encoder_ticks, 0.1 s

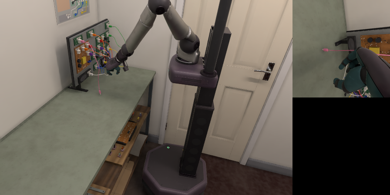R joints -49 49 -42 118 -5 -7 0, 512 15 1026, 2 -56 -83, 94 29 -18, 14, tips 15 26 124, 15 67 125, 7 43 74, -10 41 66, -21 39 59. Torso joints 866. Base. Camera 120 1258 1667, 11 -84 -53, -98 -17 7
1492,2610,1573,3393,1993,1968,2052,14,15,26,124,15,67,125,7,43,74,-10,41,66,-21,39,59,866,0,0,2048

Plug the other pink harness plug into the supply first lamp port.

1560,2605,1627,3401,2038,1923,2111,14,15,26,124,15,67,125,7,43,74,-10,41,65,-21,39,59,866,0,0,2048
